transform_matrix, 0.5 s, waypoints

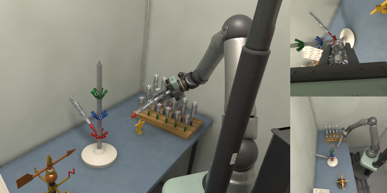R 527 74 254, 28 77 -57, 4 -60 -80, 31. Base. Camera -441 520 787, 83 -33 -45, -33 -94 8
matrix: 0.958 0.040 0.285 0.527 -0.205 -0.599 0.774 0.074 0.201 -0.800 -0.566 0.254; gripper: 0.031
base: 0.000 0.000 0.000

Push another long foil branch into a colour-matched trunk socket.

matrix: 0.966 0.000 0.258 0.516 -0.218 -0.536 0.815 0.135 0.138 -0.844 -0.518 0.212; gripper: 0.026
